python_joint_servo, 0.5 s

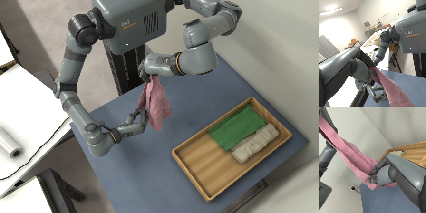R joints 0 37 8 110 123 -90 17, 401 -172 1062, -65 75 -13, 75 66 0, 0, tips 16 41 125, 24 52 125, 6 51 126, -13 48 121. L joints 96 26 -47 73 141 -97 -47, 423 -122 1297, -30 -6 -95, 66 71 -25, 0, tips 14 -45 121, 24 -53 124, 6 -57 124, -13 -51 121. Torso joints 715. Base. Camera 863 -362 1938, -43 26 -87, 54 84 -1
right.servo_j([0.004, 0.640, 0.139, 1.919, 2.146, -1.570, 0.289])
right.gripper.move(0.000)
right.move_thumb(0.016, 0.041, 0.125)
right.move_index(0.024, 0.052, 0.125)
right.move_middle(0.006, 0.051, 0.126)
right.move_ring(-0.013, 0.048, 0.121)
left.servo_j([1.671, 0.454, -0.812, 1.270, 2.454, -1.688, -0.812])
left.gripper.move(0.000)
left.move_thumb(0.014, -0.045, 0.121)
left.move_index(0.024, -0.053, 0.124)
left.move_middle(0.006, -0.057, 0.124)
left.move_ring(-0.013, -0.051, 0.121)
torso.move(0.715)
base.move(0.000, 0.000, 0.000)

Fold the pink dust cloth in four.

right.servo_j([0.004, 0.664, 0.197, 1.892, 2.117, -1.543, 0.273])
right.move_thumb(0.021, 0.071, 0.111)
right.move_index(0.022, 0.034, 0.118)
right.move_middle(0.006, 0.041, 0.121)
left.servo_j([1.648, 0.576, -0.864, 1.437, 2.354, -1.424, -0.607])
left.move_thumb(0.019, -0.063, 0.113)
left.move_index(0.023, -0.041, 0.118)
left.move_middle(0.006, -0.050, 0.121)
